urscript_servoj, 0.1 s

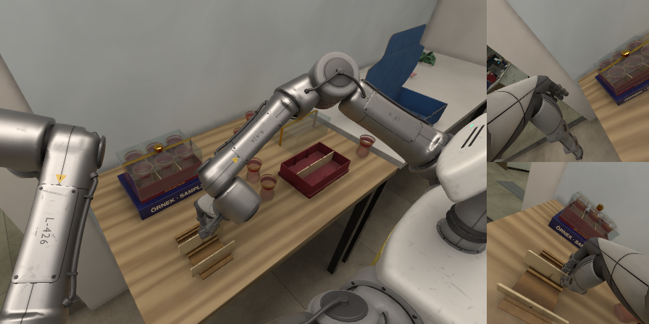R joints 124 9 -97 87 -95 72 -71, 487 215 69, 0 0 -100, 100 -5 0, 0, tips 17 42 134, 26 56 136, 6 56 135, -11 45 61. L joints 61 85 -26 106 82 -88 35, 623 462 274, 0 0 -100, -100 0 0, 104, tips 9 10 133, 25 -112 135, 6 -113 135, -11 -113 131. Torso joints 597. Base. Camera 99 445 700, 56 -50 -66, -66 -75 2
servoj([2.1688, 0.1537, -1.6935, 1.5163, -1.6541, 1.2499, -1.2384]) # right
rq_move(255) # right
set_thumb([0.017, 0.042, 0.134]) # right
set_index([0.026, 0.056, 0.136]) # right
set_middle([0.006, 0.056, 0.135]) # right
set_ring([-0.011, 0.045, 0.061]) # right
servoj([1.0643, 1.4855, -0.4619, 1.8472, 1.4343, -1.5327, 0.6131]) # left
rq_move(0) # left
set_thumb([0.009, 0.010, 0.133]) # left
set_index([0.025, -0.112, 0.135]) # left
set_middle([0.006, -0.113, 0.135]) # left
set_ring([-0.011, -0.113, 0.131]) # left
set_torso([0.597])
set_base([0.000, 0.000, 0.0000])

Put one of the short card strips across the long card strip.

servoj([2.2089, 0.2260, -1.6649, 1.5546, -1.6011, 1.2991, -1.2465]) # right
set_thumb([0.018, 0.059, 0.128]) # right
set_index([0.023, 0.046, 0.132]) # right
set_middle([0.006, 0.050, 0.131]) # right
set_ring([-0.011, 0.046, 0.060]) # right
set_base([0.000, 0.000, 0.0004])
